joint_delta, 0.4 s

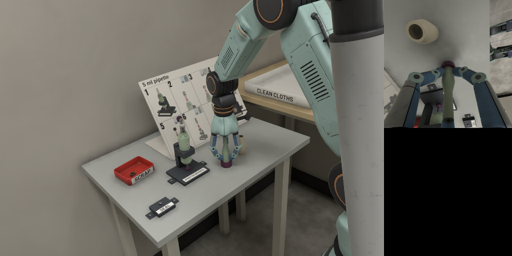R joints 19 17 110 6 42 -148, 410 -143 804, 0 0 -100, -58 82 0, 21, tips 0 -17 148, 15 9 148, -17 10 147. Torso joints 132. Base. Camera -106 541 1351, 62 -64 -46, -75 -65 -10

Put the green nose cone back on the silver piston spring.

R501492497499510501484t500507496i491494494m509495495 B500500500
